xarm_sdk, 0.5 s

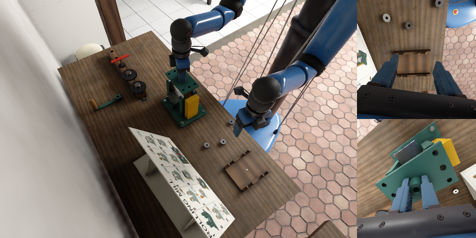R 539 -13 205, 0 0 -100, 24 97 0, 22. L 430 309 190, 0 0 -100, -100 9 0, 68. Base. Camera 806 559 880, -21 -49 -85, -91 42 -1
right.set_servo_cartesian([538.9, -13.1, 204.6, -180.0, 0.0, 166.3])
right.set_gripper_position(199)
left.set_servo_cartesian([430.0, 309.2, 190.3, 179.9, 0.1, -95.2])
left.set_gripper_position(612)
base.move(0.0, 0.0, 0.0)

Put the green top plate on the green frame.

right.set_servo_cartesian([539.7, -13.1, 195.5, -180.0, 0.1, 166.3])
right.set_gripper_position(4)
left.set_servo_cartesian([429.0, 308.8, 190.9, 180.0, 0.1, -95.3])
base.move(-0.1, -0.1, 0.0)
